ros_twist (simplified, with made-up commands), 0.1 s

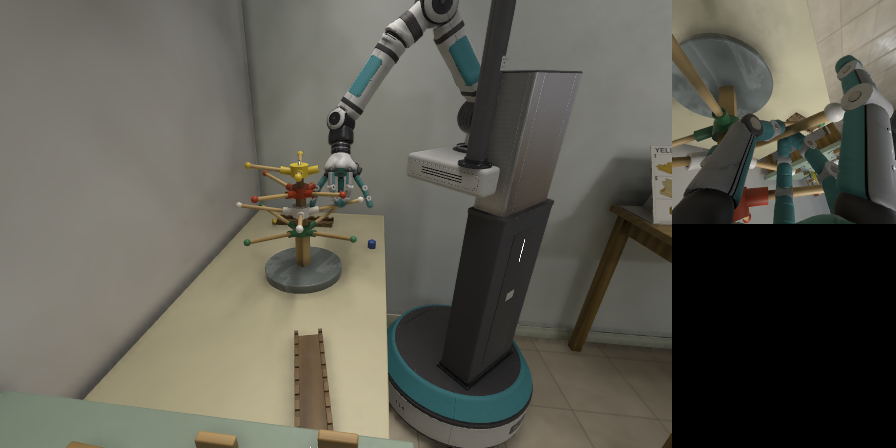R 182 470 236, -40 28 -87, -69 53 49, 6, tips 0 -11 145, 90 -29 145, 6 10 145, -6 9 145, -89 -29 145. Base. Camera -560 1008 576, 75 -52 -41, -57 -82 0

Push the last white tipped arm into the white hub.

twist: {linear: {x: 0.000, y: 0.000, z: 0.000}, angular: {x: 0.00, y: 0.00, z: 0.00}}
gripper: {position: 0.018}
thumb: {thumb_x: 0.000, thumb_y: 0.000, thumb_z: 0.000}
index: {index_x: 0.000, index_y: 0.000, index_z: 0.000}
middle: {middle_x: 0.000, middle_y: 0.000, middle_z: 0.000}
ring: {ring_x: 0.000, ring_y: 0.000, ring_z: 0.000}
little: {little_x: 0.000, little_y: 0.000, little_z: 0.000}
cmd_vel: {linear: {x: 0.000, y: 0.000}, angular: {z: 0.00}}
